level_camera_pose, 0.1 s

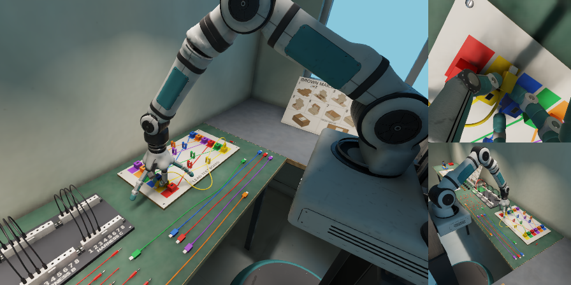R -161 569 601, 0 100 0, -59 0 81, 40, tips 0 -8 146, 112 -36 129, 9 16 147, -34 46 147, -111 -36 129. Base. Camera 1367, 4 54 84, 100 -7 0
R460642400500600500441500581040t500500500i500500500m500500500r500500500l500500500 B500500500

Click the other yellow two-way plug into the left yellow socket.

R460642400500600500441500581026t500512492m493482490l499500500
